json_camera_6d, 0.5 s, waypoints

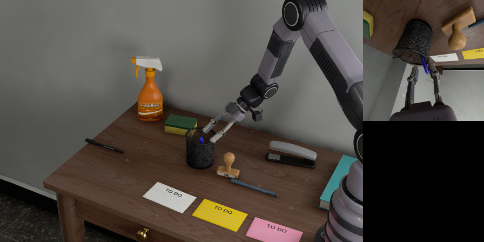R 86 33 1554, -71 66 24, 52 72 -45, 25. Camera 972, 2 -85 -53
{"arm": {"position": [0.086, 0.033, 1.554], "rotation": [0.476, 0.190, 0.859, 0.524, 0.723, -0.450], "gripper": 0.025}}

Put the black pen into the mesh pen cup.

{"arm": {"position": [0.050, -0.013, 1.542], "rotation": [0.339, -0.069, 0.938, 0.640, 0.748, -0.176], "gripper": 0.025}}
